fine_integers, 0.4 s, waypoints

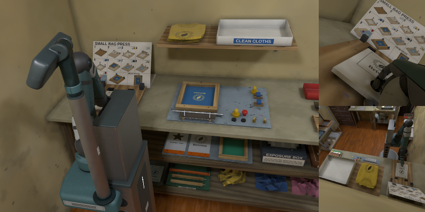R 182 -462 21, 17 -17 -97, 3 -98 18, 9, tips 16 31 111, 19 64 104, 6 45 63. Base. Camera -497 824 1004, 22 -79 -57, -97 -22 -7
18172,-46192,2143,29500,661,2552,855,1557,3099,11102,1859,6421,10353,598,4488,6329,0,0,0

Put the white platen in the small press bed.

18283,-45633,1834,29263,618,2707,1557,1777,2575,10784,1756,6739,10779,598,4405,7283,24,0,6
